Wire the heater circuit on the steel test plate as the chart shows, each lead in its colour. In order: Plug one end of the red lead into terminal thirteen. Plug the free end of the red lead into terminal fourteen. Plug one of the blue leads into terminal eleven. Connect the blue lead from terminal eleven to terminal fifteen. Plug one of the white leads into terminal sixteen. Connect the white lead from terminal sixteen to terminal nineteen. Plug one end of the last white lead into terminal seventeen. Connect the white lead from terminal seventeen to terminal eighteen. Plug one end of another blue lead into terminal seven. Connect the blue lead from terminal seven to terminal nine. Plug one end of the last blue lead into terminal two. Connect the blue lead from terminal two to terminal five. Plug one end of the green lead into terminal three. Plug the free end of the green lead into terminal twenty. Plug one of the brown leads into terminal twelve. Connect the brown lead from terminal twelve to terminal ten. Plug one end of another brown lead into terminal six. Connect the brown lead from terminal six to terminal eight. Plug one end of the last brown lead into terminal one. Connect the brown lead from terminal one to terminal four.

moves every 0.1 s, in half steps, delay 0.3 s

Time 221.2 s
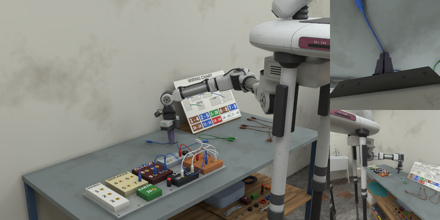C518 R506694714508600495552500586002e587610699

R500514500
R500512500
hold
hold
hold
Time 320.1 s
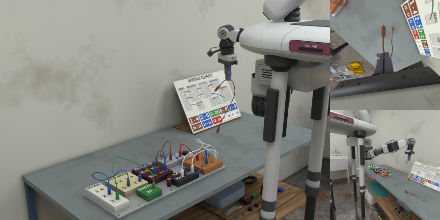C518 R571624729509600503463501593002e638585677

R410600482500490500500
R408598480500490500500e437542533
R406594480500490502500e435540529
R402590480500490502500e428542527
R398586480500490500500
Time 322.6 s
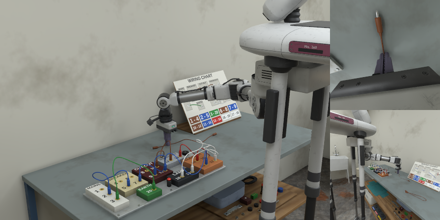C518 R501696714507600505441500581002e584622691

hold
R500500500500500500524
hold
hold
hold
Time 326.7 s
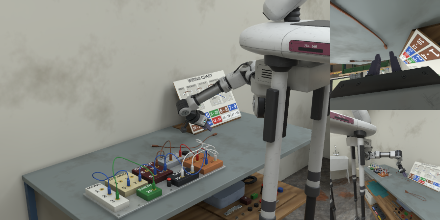C518 R554684738557564551433501574026e598601692

R531512533502498498500
R545522543502496498500
R545528543502496498500
R531536531
R512538512e496520502
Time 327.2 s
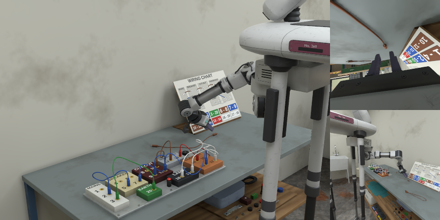C518 R559686742557563552432501574026e601603692

R500534500500498500500e490514502
R500522500
R500512500
hold
hold
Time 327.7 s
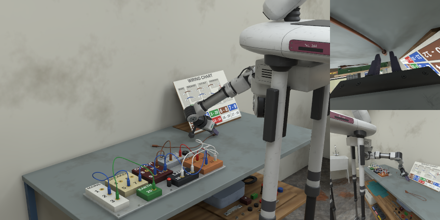C518 R564695747557563553431501573026e601607692

R500506500500500500475
R500504500
hold
hold
hold
R504504498
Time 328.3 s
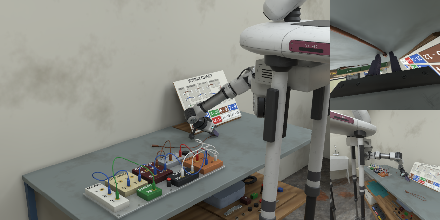C518 R564695747557562554431500573025e601607692

hold
hold
hold
R502482500
R498458498
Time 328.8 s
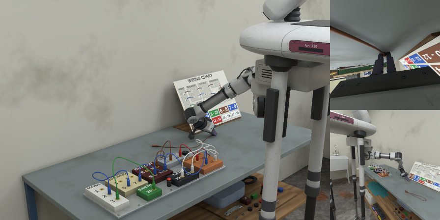C518 R564695747556562554431500572010e601607692

R474432494496498504500
R446420485494496506500
R420414481492496508500e474452496
R406416476490494510500e462454495
R400418474488494510500e458464495
R398418474488494512500e456466493
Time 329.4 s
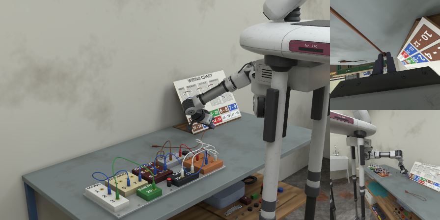C518 R557680745554566553430500571010e600598691

R398420474488494512500
R398420472490492510500
R398422470490492510500
R396424470488492512500e438478487
R397428468486492512500e432482485
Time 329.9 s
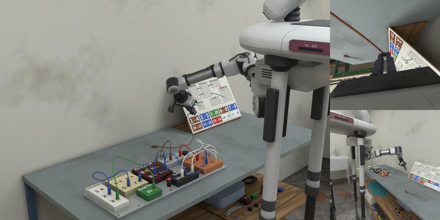C518 R530659738544576548426501567010e588589689

R395430464486492512500e428482481
R393434458486492512500e424486477
R393436454486492512500e420490473
R393442448484490512500e419494469
R393450442482490514500e419496465
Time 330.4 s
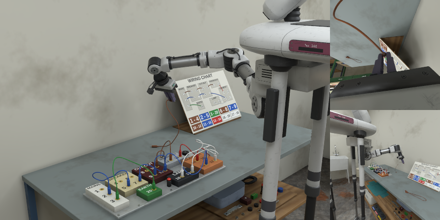C518 R502639728532585541421501561010e570584685

R391462434480490514500e419502459
R393472424480490514500e419504455
R395484416478488514500e423506451
R398492410478488516500
R402502406476488516500
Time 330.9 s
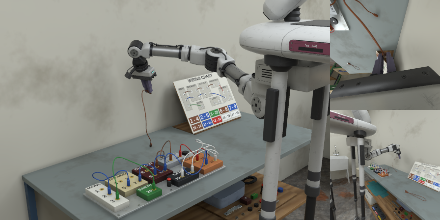C518 R474625713519594528416501554010e548584674

R406508402476488514500
R408516400476488514500
R412520396476488514500
R420528393474486512500
R432532389472486512500
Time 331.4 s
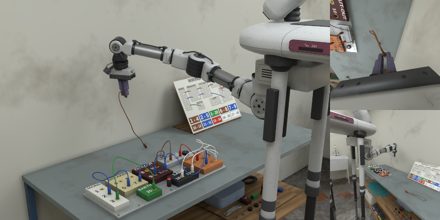C518 R448625688505600508410501544010e528589659

R450538383468486513500e490526496
R472542382466486513500e519534538
R504548388466486511500e545548571
R530548392468486511500e555558583
R558550401468486509500e573568587
